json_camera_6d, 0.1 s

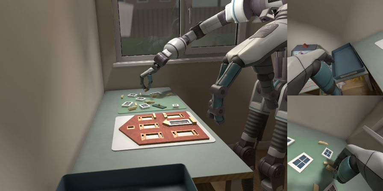R 23 -59 1537, 3 96 27, -89 -9 44, 6, tips 22 45 153, 29 71 154, 6 71 154. L 206 23 396, 5 96 26, 95 -12 28, 119, tips 21 13 152, 30 -130 154, 6 -130 154. Base. Camera 418, -5 -96 -26
{"right": {"position": [0.023, -0.059, 1.537], "rotation": [-0.452, 0.255, -0.855, -0.892, -0.092, 0.444], "gripper": 0.006, "thumb": [0.022, 0.045, 0.153], "index": [0.029, 0.071, 0.154], "middle": [0.006, 0.071, 0.154]}, "left": {"position": [0.206, 0.023, 0.396], "rotation": [-0.304, -0.237, 0.923, 0.952, -0.122, 0.282], "gripper": 0.119, "thumb": [0.021, 0.013, 0.152], "index": [0.030, -0.130, 0.154], "middle": [0.006, -0.130, 0.154]}, "base": [0.000, 0.000, 0.000]}

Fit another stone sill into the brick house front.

{"right": {"position": [0.045, -0.049, 1.486], "rotation": [-0.391, 0.264, -0.882, -0.920, -0.071, 0.387], "gripper": 0.000, "thumb": [0.024, 0.061, 0.148], "index": [0.029, 0.061, 0.151], "middle": [0.006, 0.066, 0.152]}, "left": {"position": [0.206, 0.024, 0.396], "rotation": [-0.303, -0.237, 0.923, 0.952, -0.122, 0.281], "gripper": 0.119, "thumb": [0.021, 0.013, 0.152], "index": [0.030, -0.130, 0.154], "middle": [0.006, -0.130, 0.154]}, "base": [0.000, 0.000, 0.000]}
